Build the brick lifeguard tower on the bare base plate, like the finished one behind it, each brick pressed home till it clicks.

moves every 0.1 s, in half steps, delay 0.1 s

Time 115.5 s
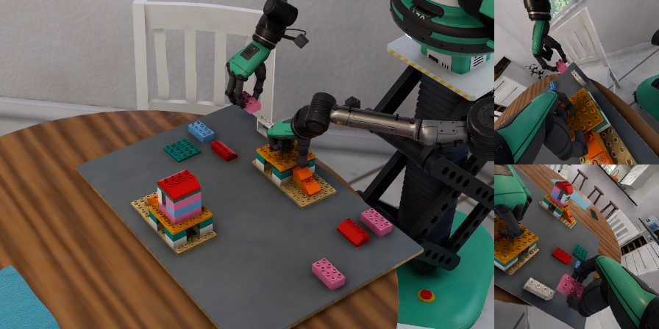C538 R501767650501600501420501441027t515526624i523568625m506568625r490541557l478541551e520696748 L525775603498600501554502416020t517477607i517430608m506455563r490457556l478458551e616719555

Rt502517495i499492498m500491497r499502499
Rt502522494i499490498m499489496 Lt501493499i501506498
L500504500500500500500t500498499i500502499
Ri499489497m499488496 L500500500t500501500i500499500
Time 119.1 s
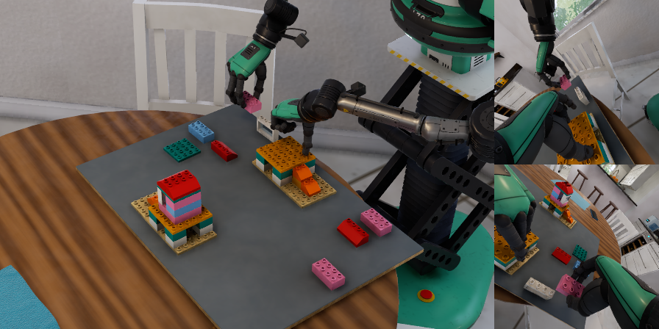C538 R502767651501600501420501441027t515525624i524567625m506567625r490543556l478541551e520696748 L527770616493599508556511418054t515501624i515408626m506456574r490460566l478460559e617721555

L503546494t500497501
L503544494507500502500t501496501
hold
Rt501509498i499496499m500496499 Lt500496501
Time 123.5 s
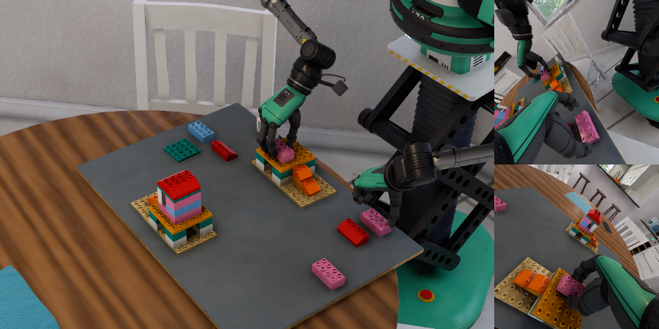C538 R520770606501600500418500443027t515526624i523568625m506568626r490543556l478541551e508705699 L569776562500600499555499417071t515494624i524409625m506409625r490460566l478460559e660708546

R496502501t501508498 Lt500503500i500501500m500501500
R496502499i500496499m500496499
R497502497500500500500t500507498r500500501l501500501 Lt500503500l501501501
R500504500 L500500500
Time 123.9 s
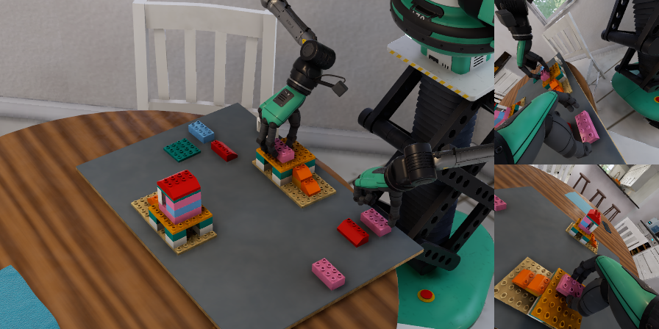C538 R519770606500600500418500443028t516524624i524567625m506567626r490543556l478541551e508705699 L569776562500600499555499417071t515496624i524410625m506410625r490460566l478460559e660708546

R501508501t501511498m500496499
Rt501515497i499495499m500494498
Rt501517496i499493498m499493497r500500499
Rt501516496l500500499
Rt501514497m500493498
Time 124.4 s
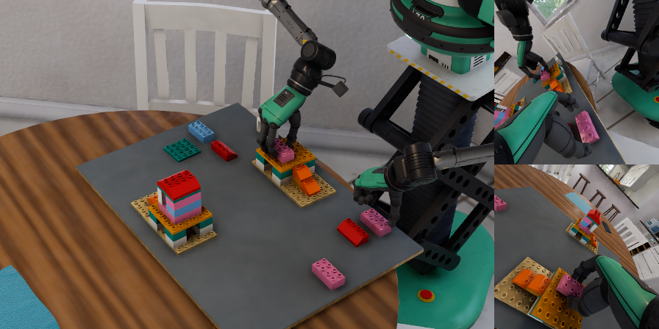C538 R519770606500600500418500443027t515525624i524567625m506567625r490543556l478541551e508706699 L569776562500600499555499417072t515496624i524410625m506410625r490460566l479461560e660708546

Rt501511498i499495499m500495499 L500502500
R499502501t500504500i500498500m500498500l500500501 L500518500
R499500501t500499500i500501500m500501500 L501534499501500499500t500497500i500503500m500503500
Rt500499500i500501500m500501500 L500532500t500495500i500505500m501505500
R500500500t500498500i500502500m500502500 L500516500i500505500
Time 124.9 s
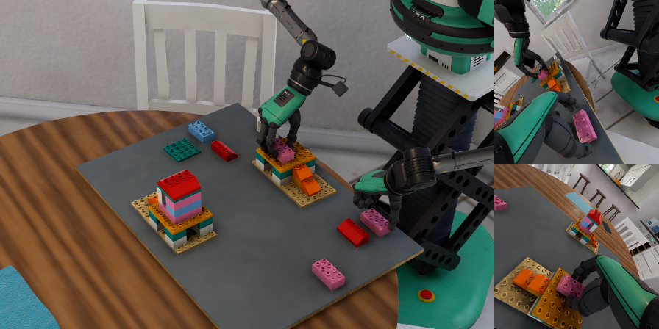C538 R519770606500600500418500443030t515524625i524568625m506568626r490543556l478541552e508705699 L569781562501600500555500417069t515495624i524411625m506411625r490460566l479461560e659710547

R500496500499500501500t500498500i500503500m500502500 Lt500496500i500505500m500505500
R500490500t500496500i500504500m500506500r500499502l501500501 Lt500496500i500503500m500502500l500500499
R500482500i500504500r500499504l500500503 L500500500t501482499i500509500m500508499r500499498l500500498
R499472499t500498500r500499503l501498505 L499498501t502469495i499514499m500514497r501500497l501500497
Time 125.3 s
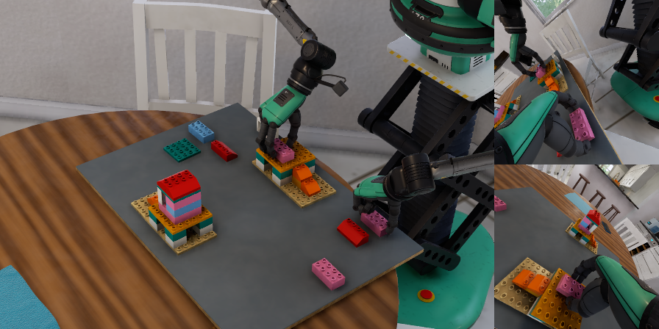C538 R519769606500600500418499443037t515521624i524572625m506573626r490542557l478541552e508705699 L569782562501600500555500417061t515491624i524416625m506415625r490460566l479461559e659710547

R485462490503500500500m500501499r500499506l500499503 L496484504t502469495i499515499m499514497
R471460481 L490468513t502473495r500500497l501499497
R469486480r500499505l500500502e499486487 L470456535t501479497i499512499m499511498r500500497
R476516484500502500500r500500502 L451456556t501485498i499509499m500508499r500500497l500500498
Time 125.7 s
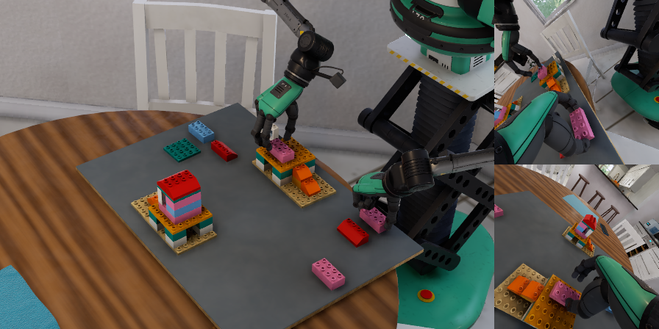C538 R516762604500600501418500443040t515519624i524574625m506575625r490541564l478540556e507702698 L568778564500600500555500417058t515489624i524416625m506416625r490460562l479461556e658709546

R487528493r500500502 L452466554t500489499i500507499m500506499r500500497l500500498
R496528499l500500501 L465478539t500491500i500505500m500505500l500500498e472500497
R500538500 L483490519501500501500t500493500i500504500m500503500r500499497l500499498
R501554501l501500501 L494496508t500494500i500503500r499499499
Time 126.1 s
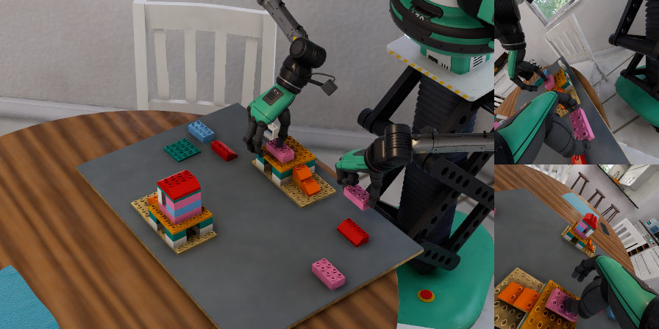C538 R513766602500600501417500444041t515519624i524574625m506575625r490540566l478540558e508704696 L559771573501600500555499417060t515491624i524417625m506416625r490460559l479460553e651710546

R503556503 L500502500t500492500i500504500r499498500l500499500
R500552506503500500500 Lt501489499i499505500m500505499r500498499l500499500
R493504496500500500500t504499501i500502500m500501500l500499501 L493504496t501488499i499506500l500499499
Rt506498502 Lr500499498
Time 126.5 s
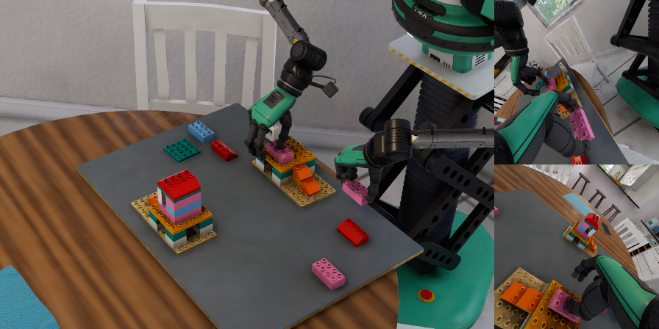C538 R514768602502600501418502443039t511520623i524574625m506575625r490540566l479540559e508704696 L560771574500600500555500417060t515491624i524416625m506416625r490458558l478459552e651710546

Rt505497502i500501500
R501504501
Rt505502501
Rt503502500
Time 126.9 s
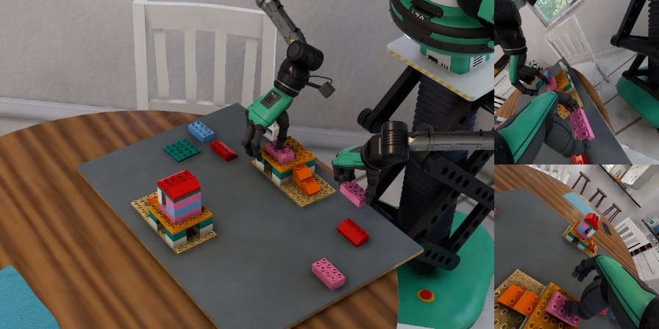C538 R513767601501600500417501444044t514517625i524576625m506576625r490540566l479539560e508705696 L559771574500600500555500417059t515491624i523416625m506416625r490457556l478459551e651710546

R501504499t502507499i500497500m500498500r500500499l500500499 Lt500490500l500500499
R499500501t502512498i499495499m500495499r500500497l501500497 L496498501i500505500
R493490510t502516497i499493499m500493499 L491492511
R483482525t501500500i500502500m500501500r500500501l500500501 L478482526t500489499
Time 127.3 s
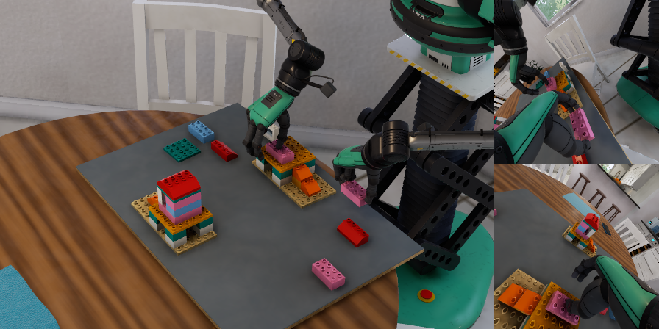C538 R513767601501600500418501443035t514522624i523572625m506572624r490540564l479539558e508704697 L558771574500600500555500417060t515491625i524416625m506416625r490457556l478459551e651710546

R464480552t500493501l500500502e493480559 L460468550t501487499i500507499m500506499
R448482578500498500500m500504501e496476588 L442456570t501485499m500507499
R435484596t500496501e502476609 L429452588t501486499m500506499
R432488605500498500500t500499500e512480616 L423454596t501488499i499506500
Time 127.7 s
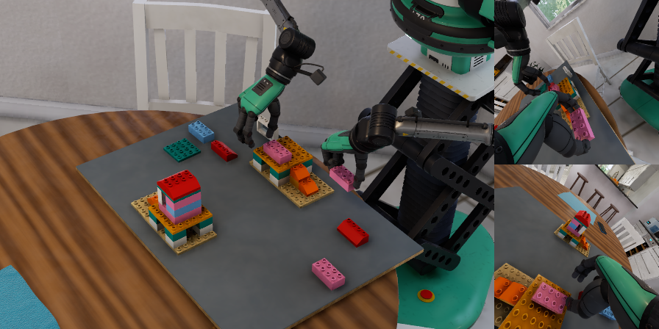C538 R505763613500600500418500443040t515519624i524574625m506574625r490540566l479539559e507700713 L550764585500600500555500417059t515491624i524417625m507416625r490457556l478459551e639711546

R430490606e522482615 L419462600500498500500t501490499i499505500m500505499
R432492602501498501500e528480604 L422478598
R438492594 L431508586t500491500m500504500
R448494578 L448532567i500505500
